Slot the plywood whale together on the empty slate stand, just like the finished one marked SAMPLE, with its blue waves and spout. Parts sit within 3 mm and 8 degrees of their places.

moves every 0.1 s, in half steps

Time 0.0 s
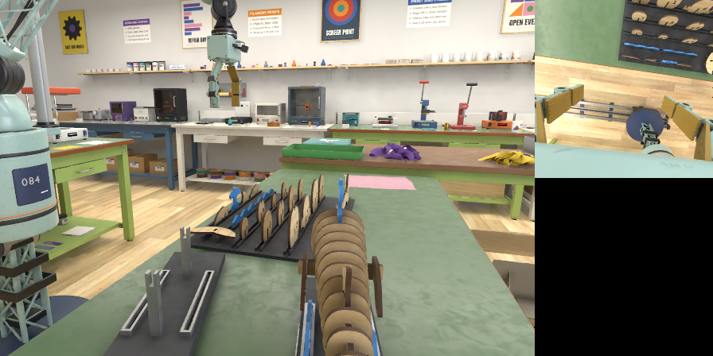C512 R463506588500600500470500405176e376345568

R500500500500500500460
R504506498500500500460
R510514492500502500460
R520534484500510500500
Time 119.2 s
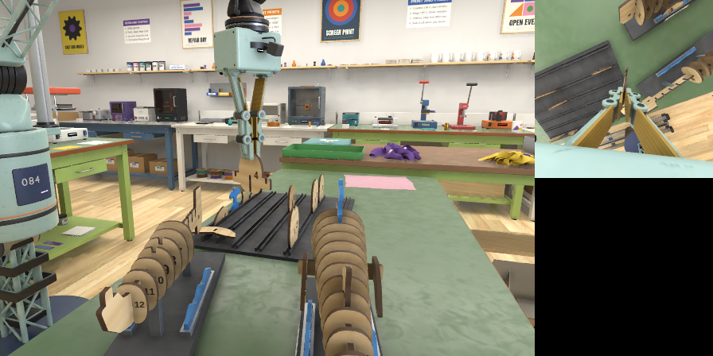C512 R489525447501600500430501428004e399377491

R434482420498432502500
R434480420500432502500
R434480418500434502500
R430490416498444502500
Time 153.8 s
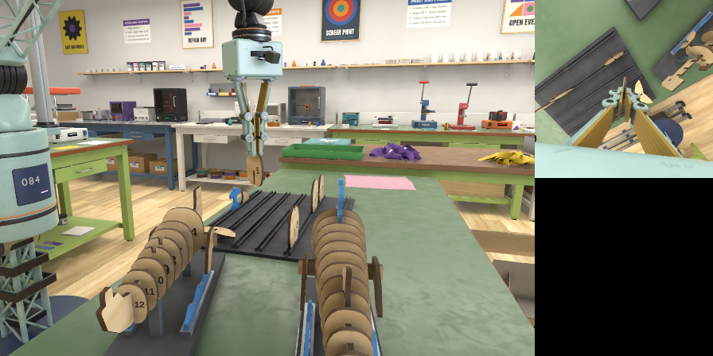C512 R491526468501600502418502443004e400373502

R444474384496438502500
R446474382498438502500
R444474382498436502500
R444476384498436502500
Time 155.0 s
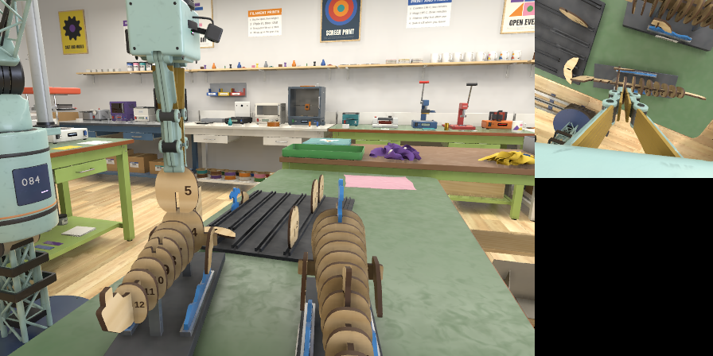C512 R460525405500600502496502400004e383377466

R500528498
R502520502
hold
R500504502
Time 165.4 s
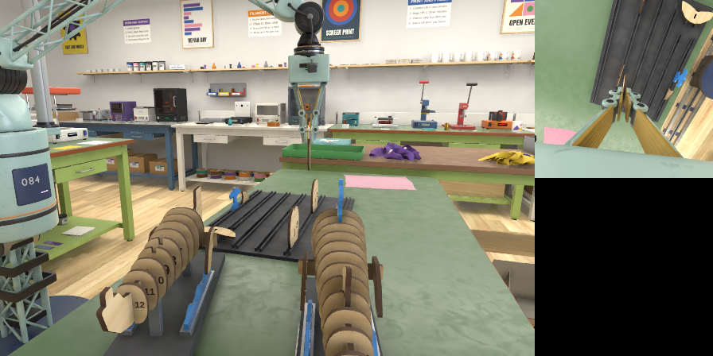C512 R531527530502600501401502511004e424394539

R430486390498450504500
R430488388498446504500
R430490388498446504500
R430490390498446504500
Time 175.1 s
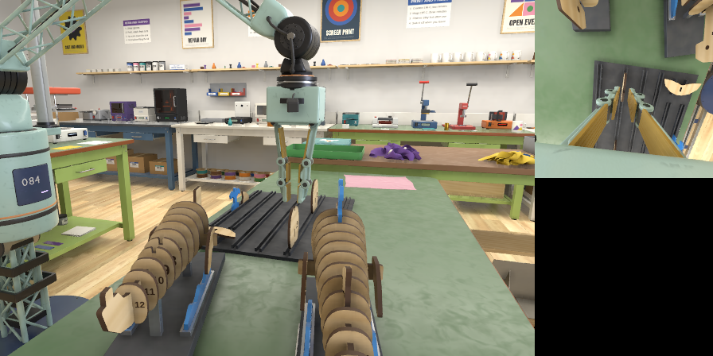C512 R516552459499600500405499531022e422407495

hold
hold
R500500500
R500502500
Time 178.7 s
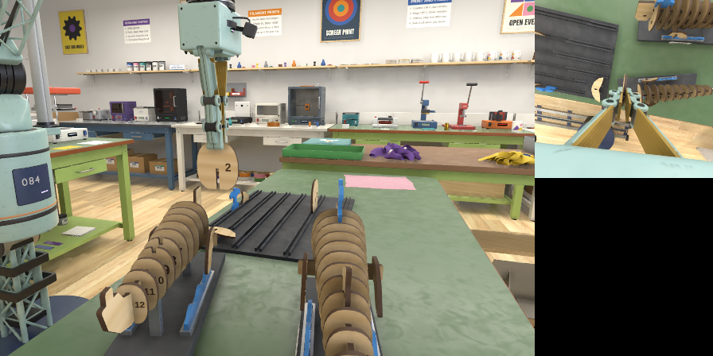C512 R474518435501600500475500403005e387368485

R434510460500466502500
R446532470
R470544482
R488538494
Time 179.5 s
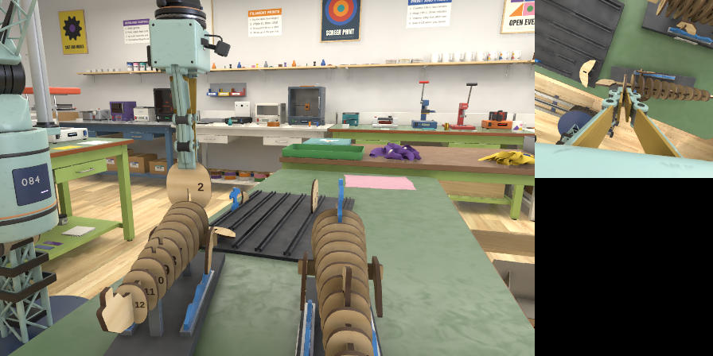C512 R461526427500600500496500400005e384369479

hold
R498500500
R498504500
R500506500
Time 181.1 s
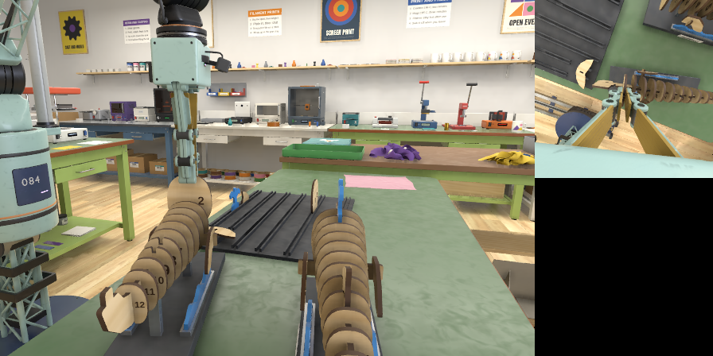C512 R461533427500600500496500400005e387372478

R500510500
R500512500
R500512500
R500512500
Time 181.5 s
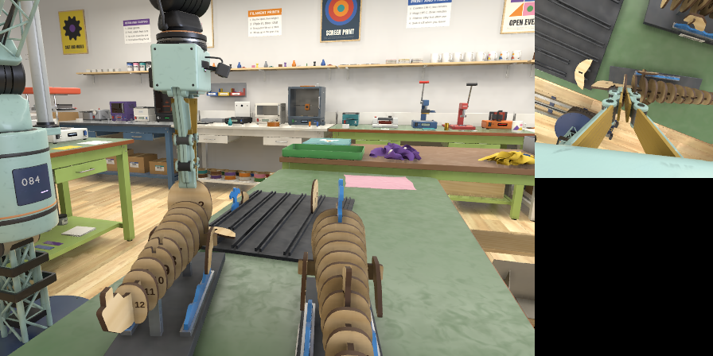C512 R461536427500600500496500400005e388374478

R500512500
R500512500
R500512500
R500510500
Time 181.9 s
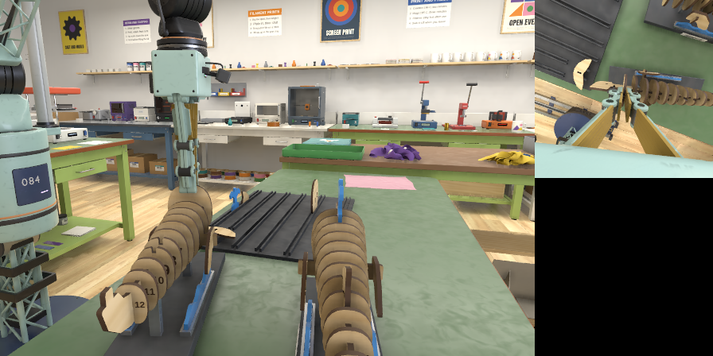C512 R461538427500600500496500400005e389375477

R500512500
R500512500
R500512500
R500510500
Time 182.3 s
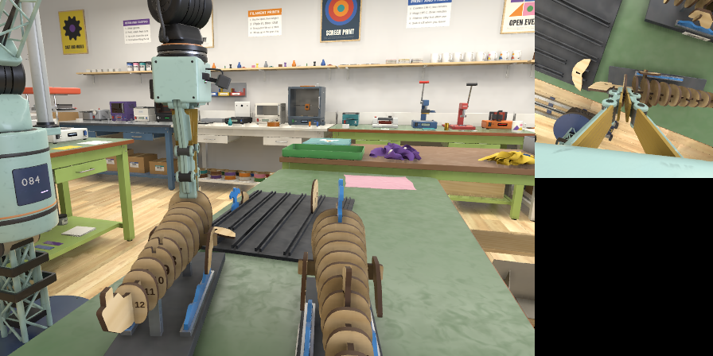C512 R461541427500600500496500400005e390376476

R500510500
R500510500
R500512500
R500512500
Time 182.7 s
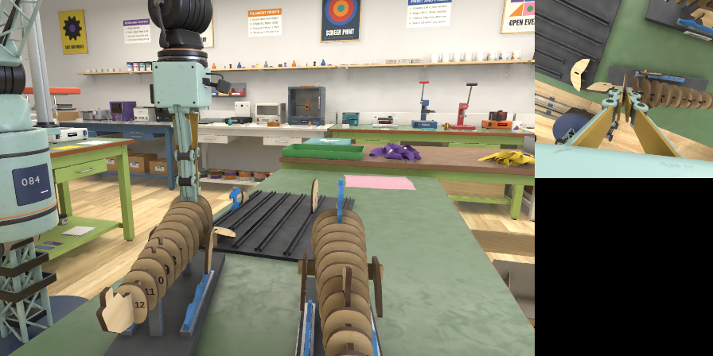C512 R461543427500600499496499400005e390378476

hold
hold
hold
hold
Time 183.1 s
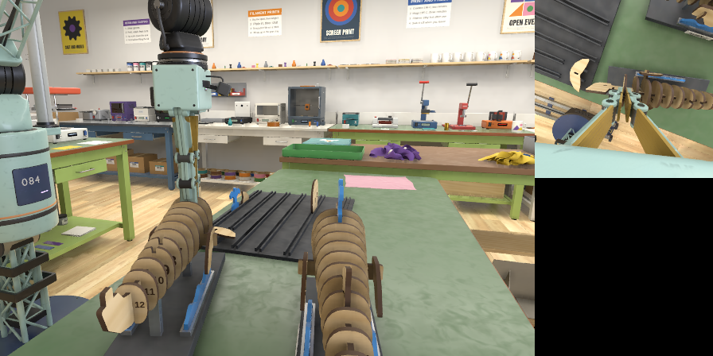C512 R461544427500600499496499400005e391378476

R500500500500500500510
R500500500500500500507
hold
hold
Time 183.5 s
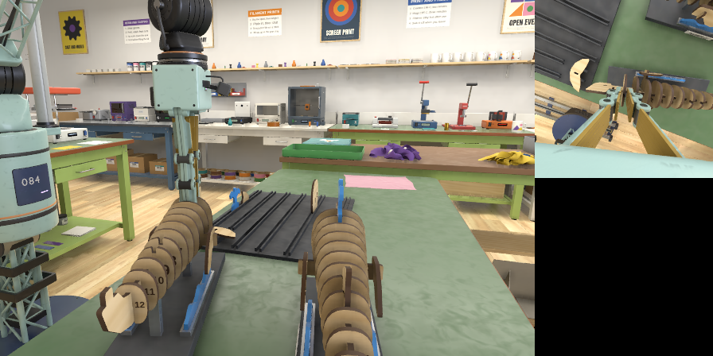C512 R461544427500600500496499400013e391378476

R500498500
R500488500
R500474500
R502458504
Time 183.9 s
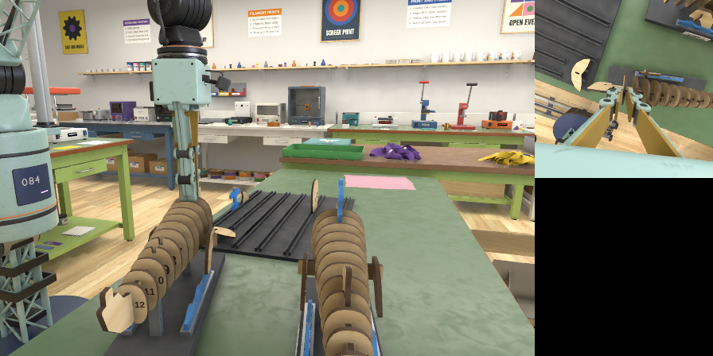C512 R461542427500600499496499400013e390377476

R512448514
R534448542500504502500
R556460570500512502509
R574482590500530502500
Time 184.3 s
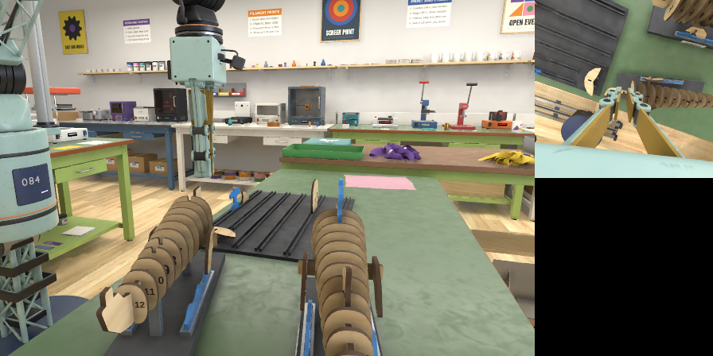C512 R470531438500600499489499401018e390372483

R578500600502546500500
R580514600502558500500
R576520598502566500500
R578522596500570498500
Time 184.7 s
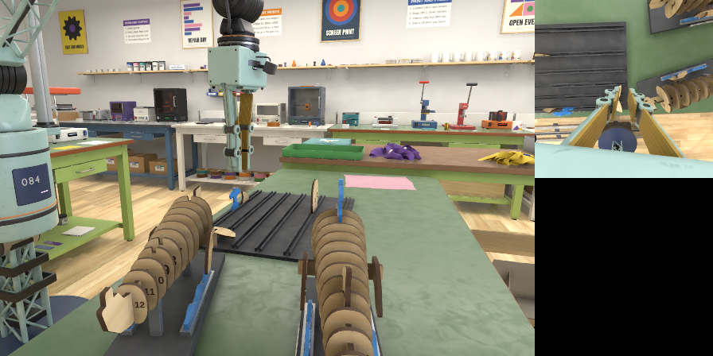C512 R486534459498600499447499415022e400376495

R578522596500570496500
R576520598502568496500
R576522596502568496500
R576522596502568498500
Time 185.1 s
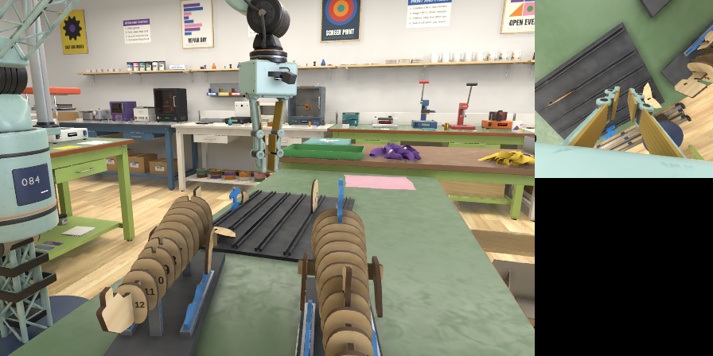C512 R502538479498600499412498452022e410383506

R576520596502570496500
R578522596500570496500
R578522596500568496500
R578522598502564496500
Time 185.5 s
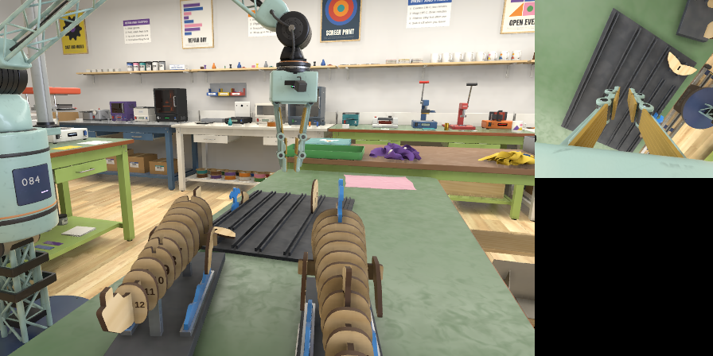C512 R518542499498600499400498501022e420393518

R576522596502560496500
R570524588502544496500
R562526576500528496500
R548526558502514496500
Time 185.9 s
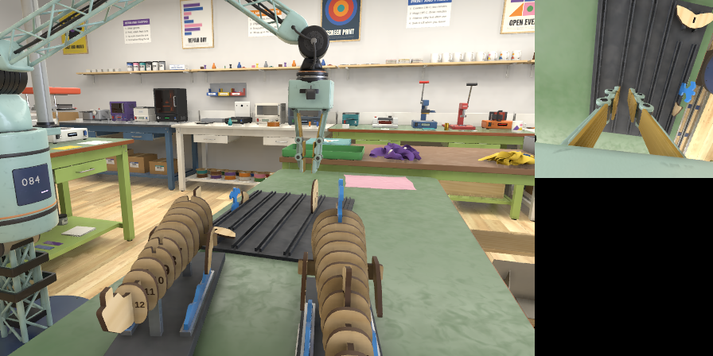C512 R532547517498600499405499530022e429406529

R534526542
R518526520502500496500
R506520506
R500510498
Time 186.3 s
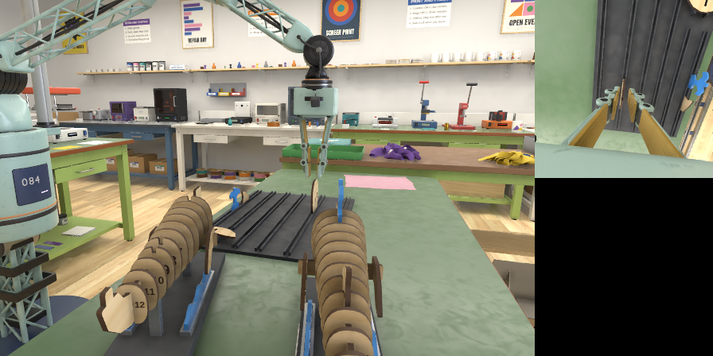C512 R536552521499600500405499531022e433412532

hold
hold
R500500500
R500508498
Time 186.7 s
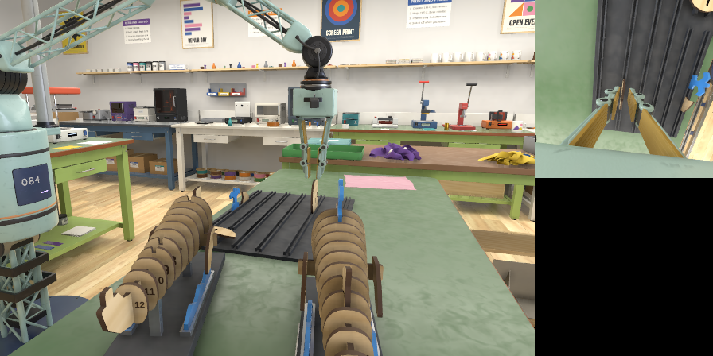C512 R536552521500600500405500531022e432411532

R500518498
R502530498
R502534500
R502528500
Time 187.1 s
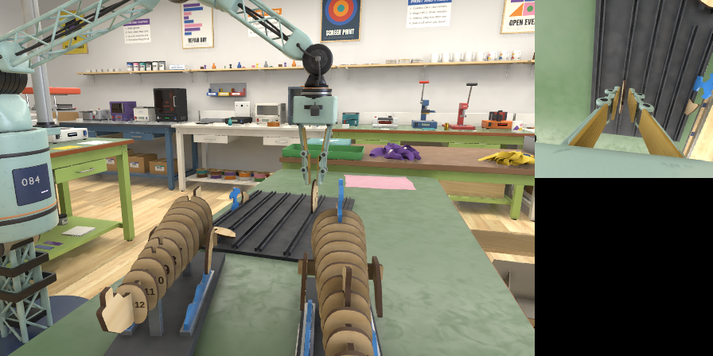C512 R536557521500600500405500531022e434414532

R500518500500500498478
hold
hold
hold
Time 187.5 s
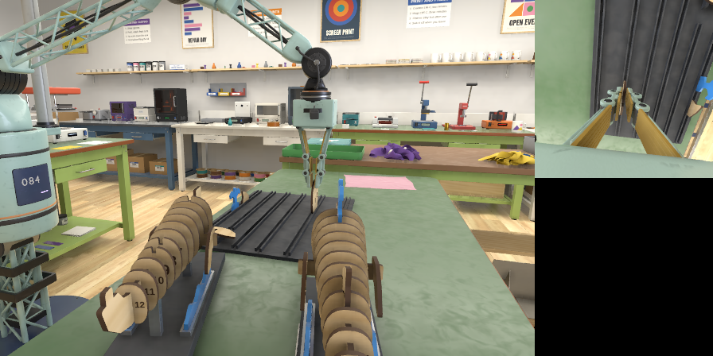C512 R536559521501600500405501531005e434415531

R500500500
hold
R500498500
R500488500
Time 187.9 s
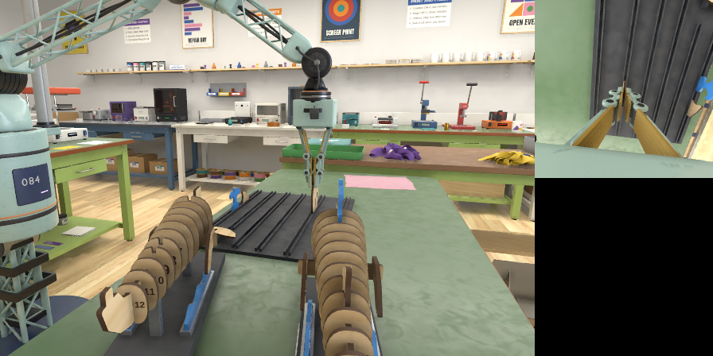C512 R536559521501600500405500531004e434415531

R500472500
R500446500
R496424496
R480414476500496502500
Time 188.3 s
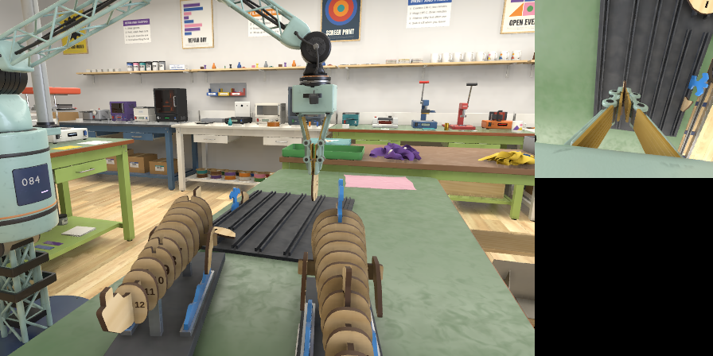C512 R535546520501600500405501530004e431409532

R460420452500490502500
R442440426502474502500
R428454410502458502500
R424464404500444504500
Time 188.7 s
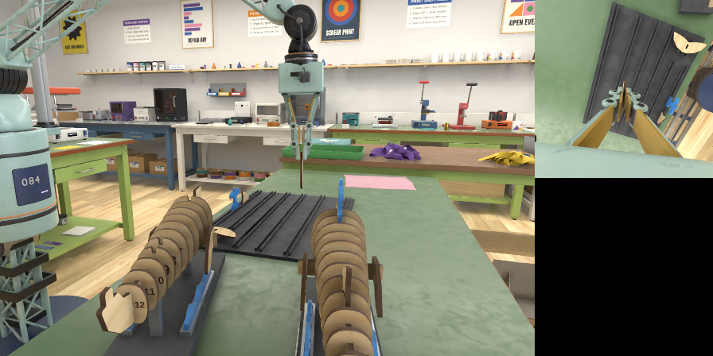C512 R523534504502600501400502508004e421393524

R424466406498436504500
R428466408498432504500
R426466406498432504500
R426466406498432504500
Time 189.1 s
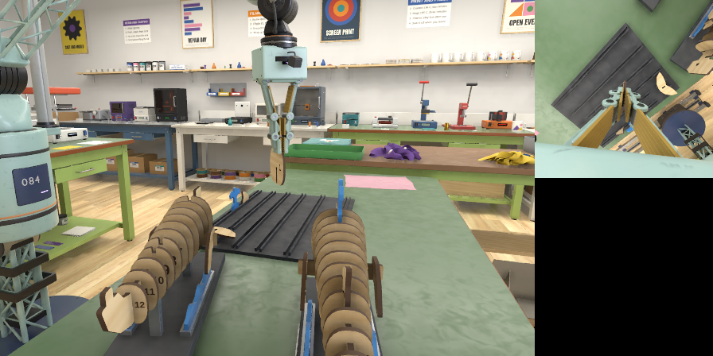C512 R507527485502600501409502459004e410381513

R426468408498430504500
R426466408498430504500
R426466406498430504500
R428466406498430504500
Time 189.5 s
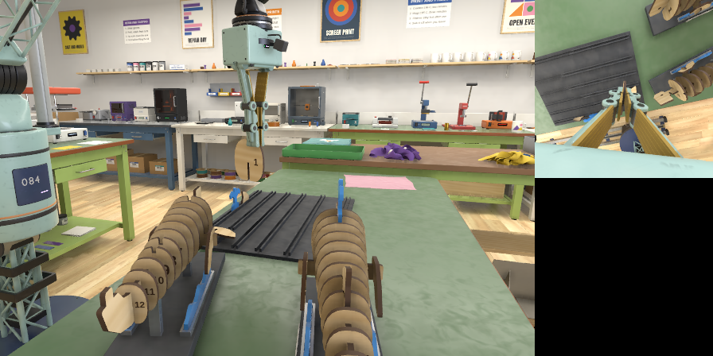C512 R491520465502600501441502419004e399372503

R428468406498432502500
R426468406498434502500
R424468404498438502500
R426476406498450504500
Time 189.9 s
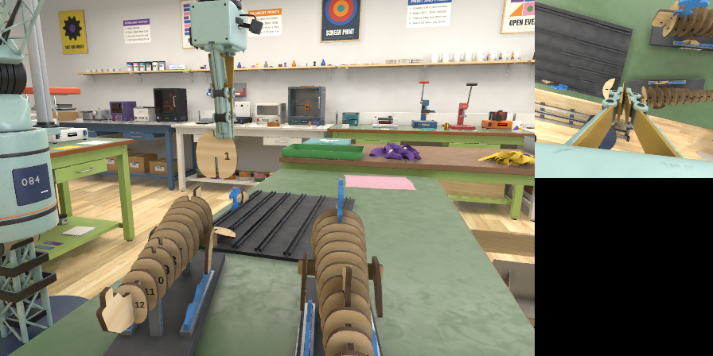C512 R475513445502600501484501401004e388365493

R430494412498466504500
R454528438498482504500
R478556468
R494562490496500502500
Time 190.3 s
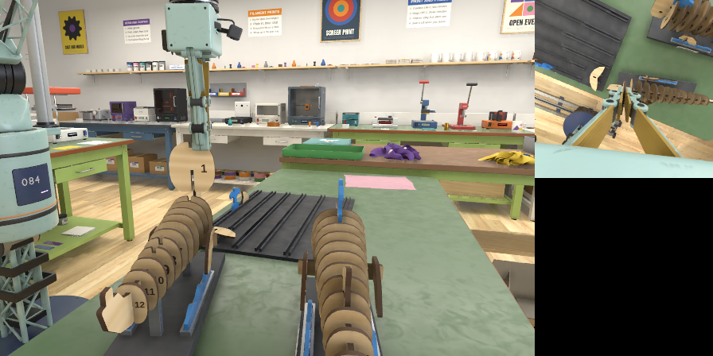C512 R467520434500600502496502400004e384366485

R498546500
R502528502
R502520500
R500510500
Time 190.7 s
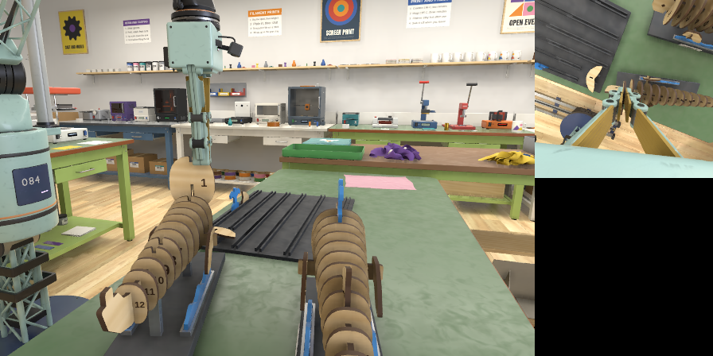C512 R467526434500600500496500400004e387369484

hold
hold
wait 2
R502502500500500502500
R502506500
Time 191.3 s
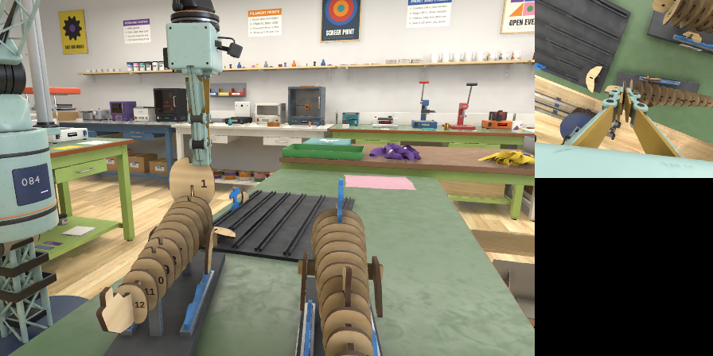C512 R467526434500600500496500400004e387369484

R502510500
R500510500
R500510500
R500512500
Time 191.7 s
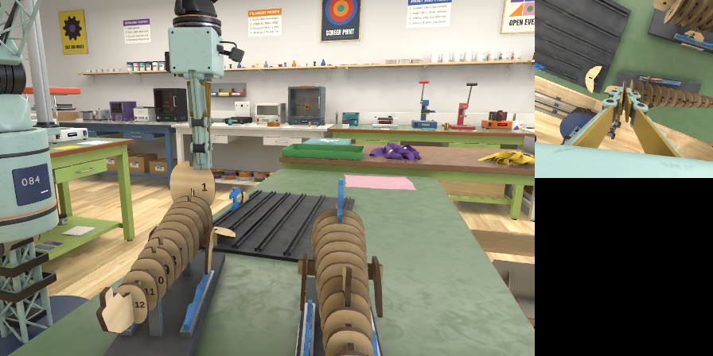C512 R467528434500600500496500400004e388371483

R500512500
R500512500
R500510500
R500510500
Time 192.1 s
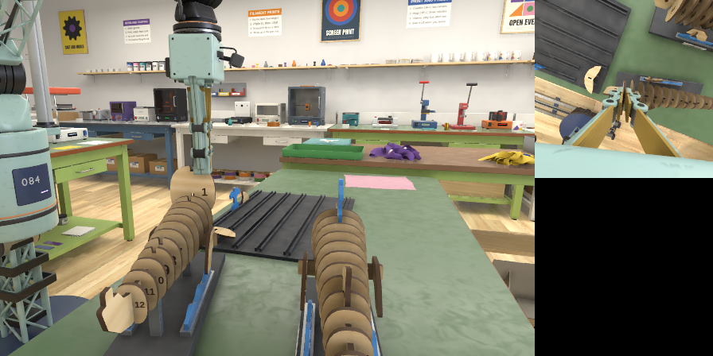C512 R467531434500600500496500400004e389372483

R500510500
R500510500
R500510500
R498510500
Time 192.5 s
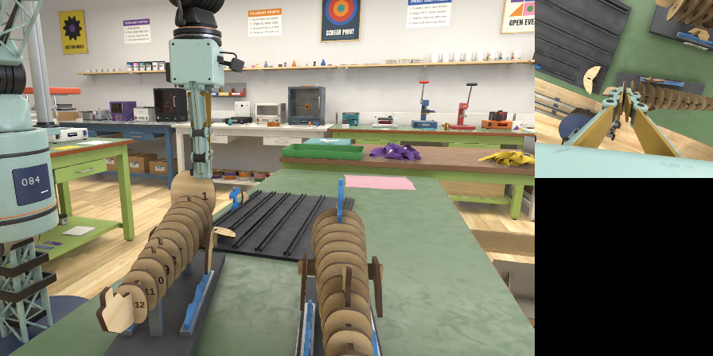C512 R467533434500600500496500400004e390373482

R498512500
R500512500
R500512502
R500510502
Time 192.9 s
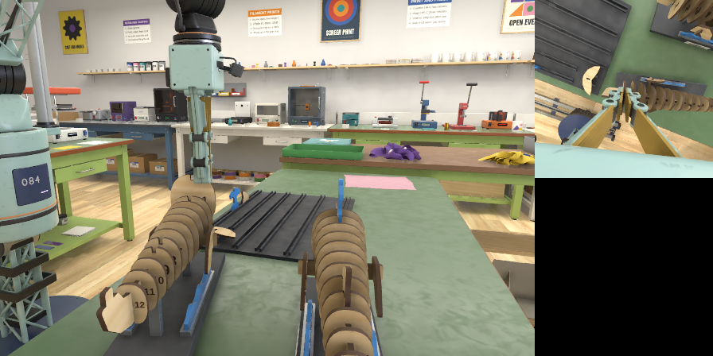C512 R467535434500600500496500400004e391374482

R500510500
R500510500
R500512500
R500512500
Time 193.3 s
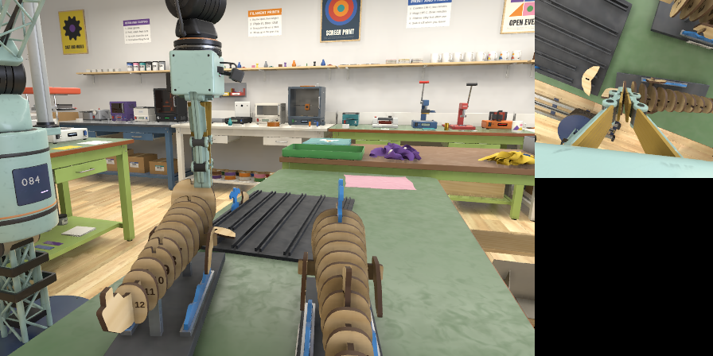C512 R467538435500600500496500400004e392375481

R500510500
R500510500
R500510500
R500512500
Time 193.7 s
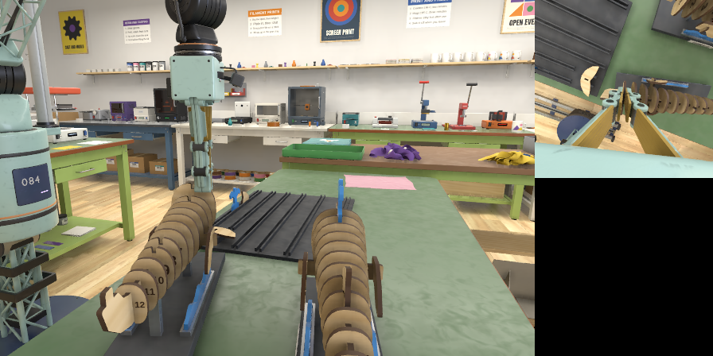C512 R467540434500600500496500400004e393377481

R500510500
R500510500
R500510500
R500512500
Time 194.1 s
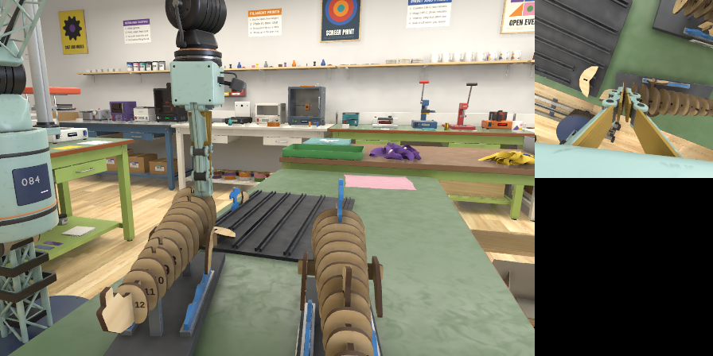C512 R467542435500600500496500400004e393378480

R500512500
R500508500
R500504500
hold
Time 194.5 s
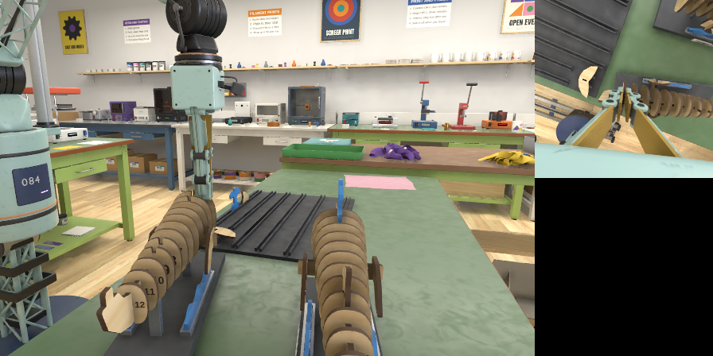C512 R467544434500600500496500400004e394379480

hold
hold
hold
R500502500
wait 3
R500502500500500500510
R500502500500500500507
hold
